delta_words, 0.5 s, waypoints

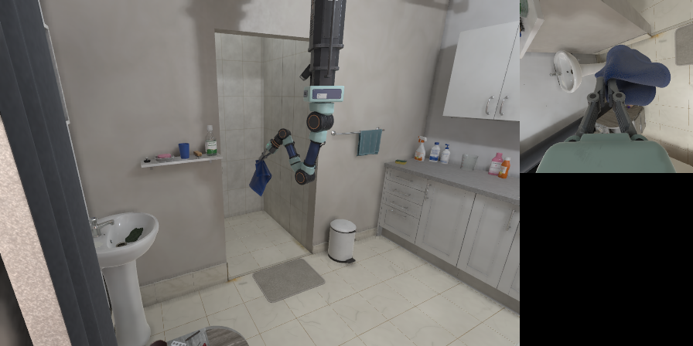R 9 426 1682, -65 74 15, 76 62 21, 4. Base. Camera 1630, 0 30 95, 100 0 0

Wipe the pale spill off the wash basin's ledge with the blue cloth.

R right 1 away 1 tipaway 0 close 4 B490533523
